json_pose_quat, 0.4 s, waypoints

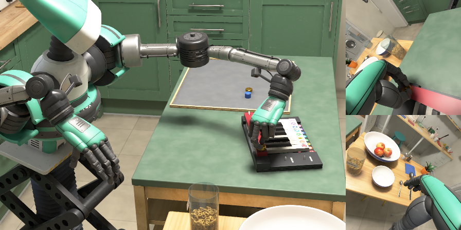R 402 -332 219, 1 0 -100, 100 1 1, 96, tips 15 -12 123, 21 106 124, 4 106 125, -13 107 122, -28 104 102. L 625 166 70, 1 -1 -100, 29 96 -1, 9, tips 20 -36 123, 23 -57 124, 6 -62 125, -10 -43 56, -22 -42 51. Base. Camera 1086 -1215 915, -42 78 -46, 89 45 -4
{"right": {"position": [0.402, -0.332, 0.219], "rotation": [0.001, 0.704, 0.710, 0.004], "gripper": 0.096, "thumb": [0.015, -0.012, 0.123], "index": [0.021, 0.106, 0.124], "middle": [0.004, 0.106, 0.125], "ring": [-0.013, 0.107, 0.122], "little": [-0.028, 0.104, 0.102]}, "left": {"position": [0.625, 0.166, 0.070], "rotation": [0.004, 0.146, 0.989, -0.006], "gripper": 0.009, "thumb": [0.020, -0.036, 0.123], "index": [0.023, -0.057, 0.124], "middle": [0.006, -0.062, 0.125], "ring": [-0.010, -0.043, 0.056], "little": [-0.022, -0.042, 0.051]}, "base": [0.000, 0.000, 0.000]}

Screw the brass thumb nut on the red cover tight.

{"right": {"position": [0.403, -0.332, 0.218], "rotation": [0.001, 0.704, 0.710, 0.003]}, "left": {"position": [0.626, 0.168, 0.064], "rotation": [0.001, 0.117, 0.993, -0.002], "gripper": 0.023, "thumb": [0.015, -0.025, 0.124], "index": [0.024, -0.068, 0.125], "middle": [0.006, -0.069, 0.125], "ring": [-0.010, -0.039, 0.062], "little": [-0.021, -0.040, 0.056]}}
